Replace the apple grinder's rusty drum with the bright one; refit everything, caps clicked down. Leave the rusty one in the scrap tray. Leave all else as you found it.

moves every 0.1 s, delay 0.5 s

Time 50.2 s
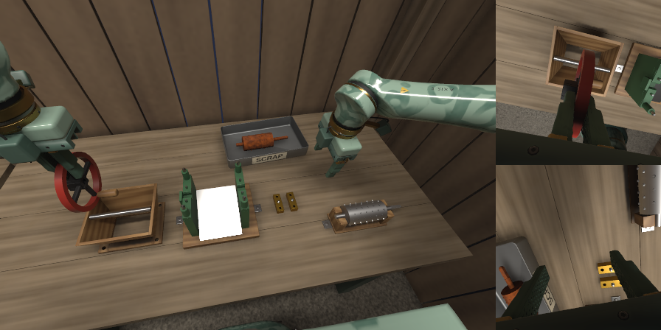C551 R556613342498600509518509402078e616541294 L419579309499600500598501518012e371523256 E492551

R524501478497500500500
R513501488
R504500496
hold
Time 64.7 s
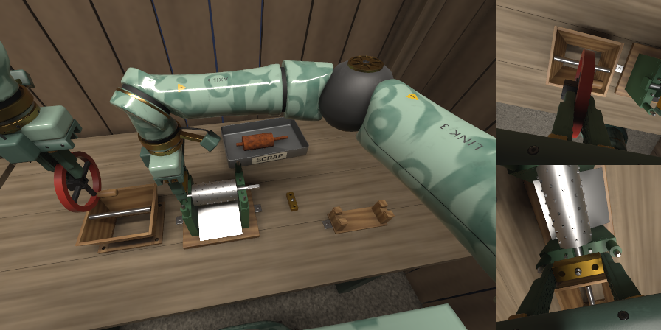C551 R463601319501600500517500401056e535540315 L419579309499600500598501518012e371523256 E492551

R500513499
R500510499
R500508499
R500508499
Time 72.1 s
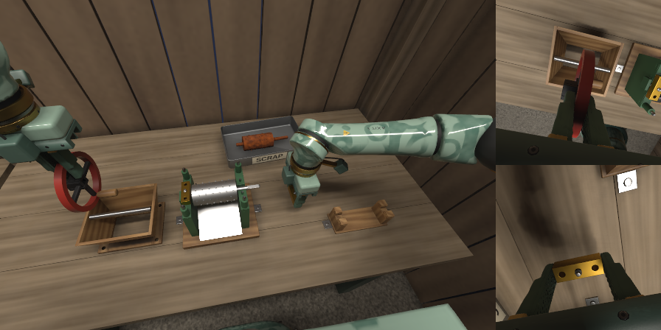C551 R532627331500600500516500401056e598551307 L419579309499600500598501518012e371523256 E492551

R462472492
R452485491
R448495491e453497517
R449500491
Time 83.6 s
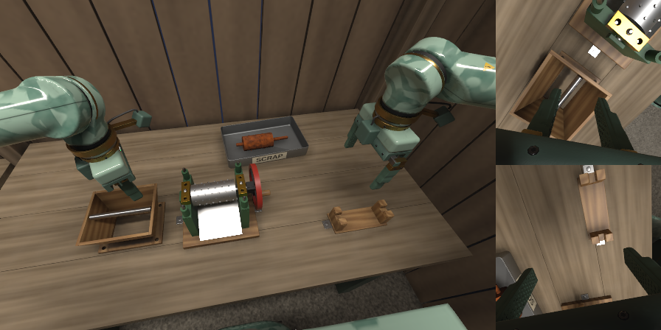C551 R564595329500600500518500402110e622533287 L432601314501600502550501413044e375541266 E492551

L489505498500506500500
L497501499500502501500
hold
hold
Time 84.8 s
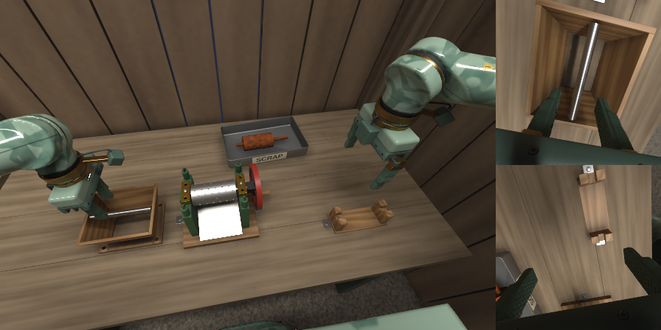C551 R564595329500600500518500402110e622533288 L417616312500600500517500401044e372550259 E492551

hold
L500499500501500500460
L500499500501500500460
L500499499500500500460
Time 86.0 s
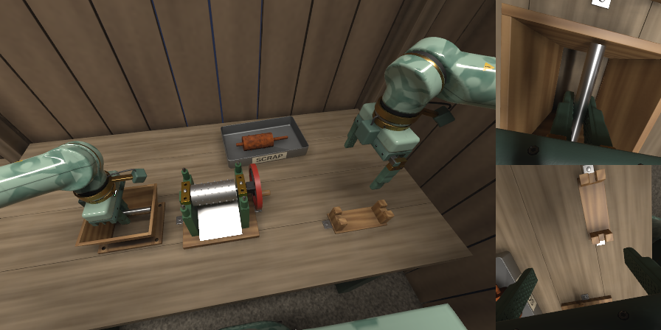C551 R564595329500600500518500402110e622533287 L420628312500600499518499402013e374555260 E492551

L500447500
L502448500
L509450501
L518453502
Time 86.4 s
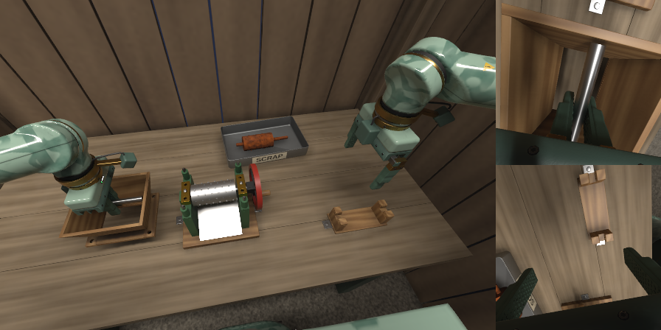C551 R564595329500600500518500402110e622533288 L420611312500600500518500402013e372547259 E492551

L531464505
L542476507
L548487507
L550495507
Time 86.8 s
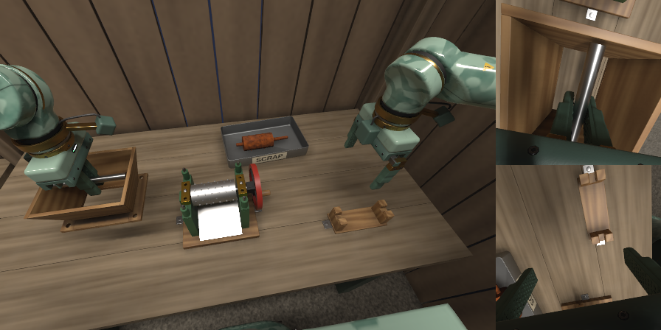C551 R564595329500600500518500402110e622533288 L421589312500600500518500402013e372536260 E492551

L551498507
L551498508
L551499508
L550500507
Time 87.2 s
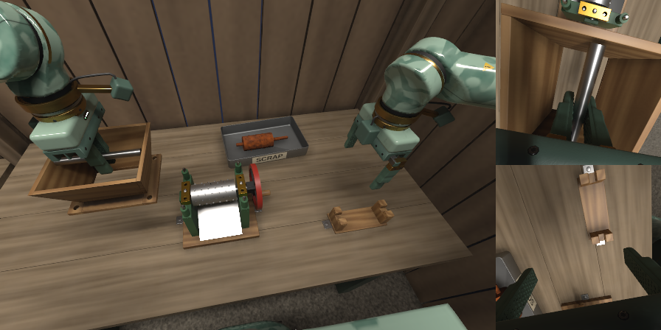C551 R564595329500600500518500402110e622533287 L438578315499600499518499402013e381528273 E492551

L547503506
L540508506
L525515504
L509518501
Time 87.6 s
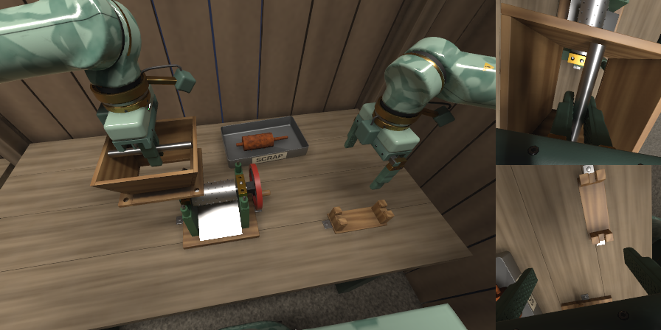C551 R564595329500600500518500402110e622533287 L460577319499600499518499402013e397525287 E492551

L501512500
hold
L500499499500501500500
hold
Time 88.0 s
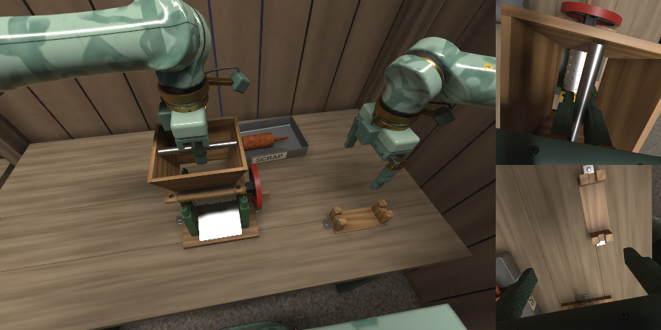C551 R564595329500600500518500402110e622533287 L477581322499600499518500402013e411526294 E492551

hold
L500503500
L500507500500499500500e500510501
L500509499e500511501
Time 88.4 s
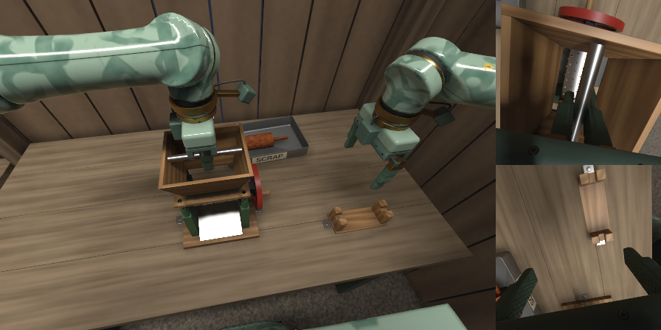C551 R564595329500600500518500402110e622533287 L478585322500600500517500401013e412529295 E492551

L500508499e499507500
L500507499e500505500
L500507499
hold
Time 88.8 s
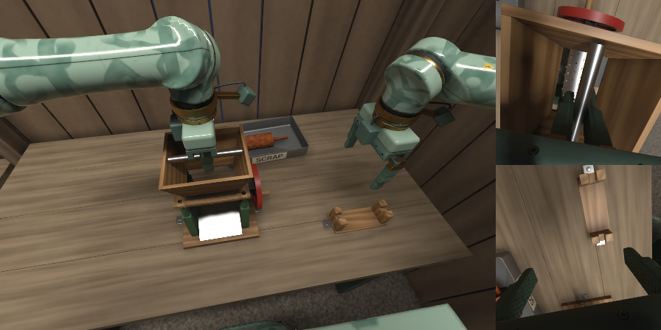C551 R564595329500600500518500402110e622533287 L478587322500600500517500402013e412531295 E492551

L500500500
hold
hold
L500501500500500500531
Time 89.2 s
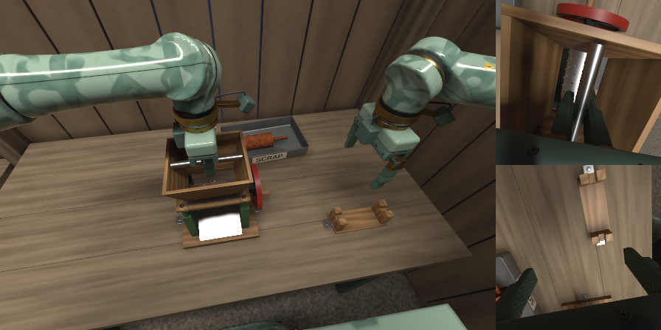C551 R564595329500600500518500402110e622533288 L478591322500600499518500402013e412534295 E492551

hold
R500500500
hold
L500493499
L500482499
L500469499
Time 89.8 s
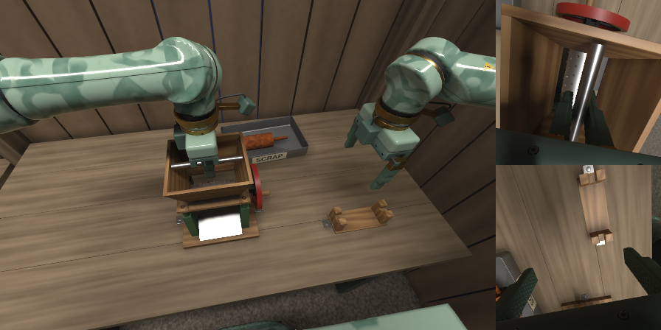C551 R564595329500600500518500402110e622533288 L478591322500600499518500402044e412534295 E492551

L499459499
L491463498500500500540
L477479496500500500540
L462494494499500500540
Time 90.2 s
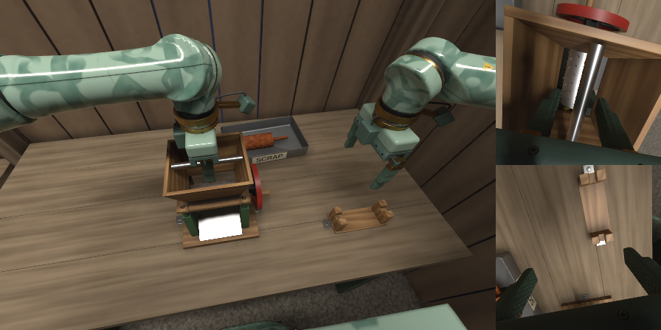C551 R564595329500600500518500402110e622533288 L478588322500600499518500402044e412532295 E492551

L452501492499500500526
L447503491
L446504491500500501500
L446504491
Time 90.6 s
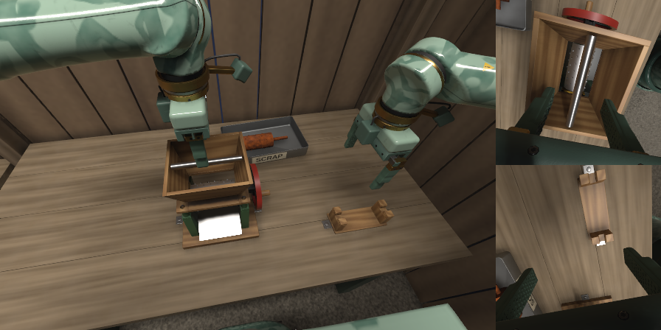C551 R564595329500600500518500402110e622533288 L473574321500600500518500402084e407522292 E492551

L447504491
L453503492
L463502493
L477501495
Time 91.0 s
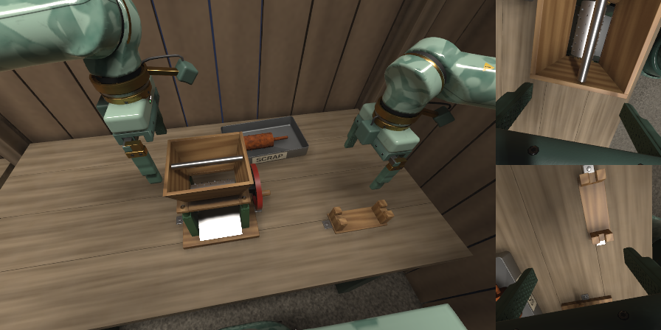C551 R564595329500600500518500402110e622533288 L451575317500600500518500402110e389524281 E492551

L491501498
hold
hold
L500499500
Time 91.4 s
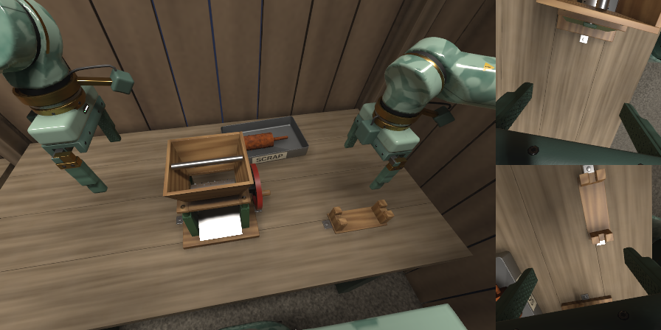C551 R564595329500600500518500402110e622533288 L431576314500600499518499402110e377527267 E492551

hold
hold
hold
hold
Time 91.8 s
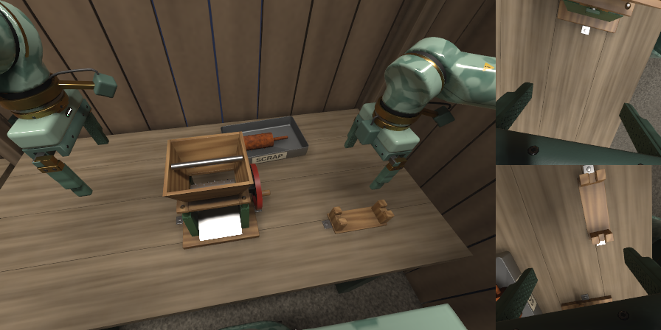C551 R564595329500600500518500402110e622533287 L428576313500600499518499402110e375528265 E492551

hold
hold
hold
hold
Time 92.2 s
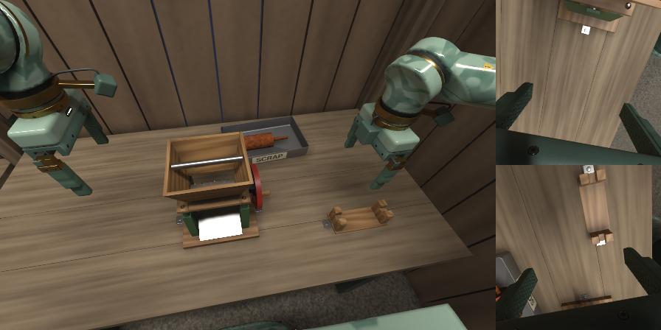C551 R564595329500600500518500402110e622533288 L428576313500600499518499402110e375528265 E492551

hold
hold
hold
hold
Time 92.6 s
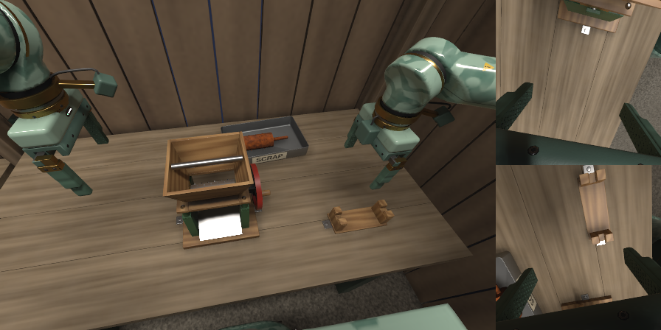C551 R564595329500600500518500402110e622533288 L428576313500600499518499402110e375528266 E492551

done
